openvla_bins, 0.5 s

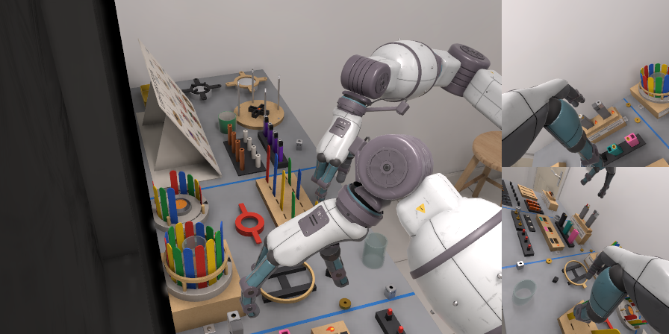R 182 41 1241, -6 79 61, -61 45 -65, 42, tips 21 15 153, 22 101 154, 9 54 93. L 68 182 823, 1 79 61, 96 -17 21, 119, tips 22 14 152, 30 -130 154, 6 -130 154. Base. Camera 975, -1 -79 -61

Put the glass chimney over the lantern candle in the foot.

200 167 113 128 131 120 91 128 128 128 128 128 128 128 128 128 128 128 128 128 128 128 255 128 128 128 128 128 128 128 128 128 128 128 128
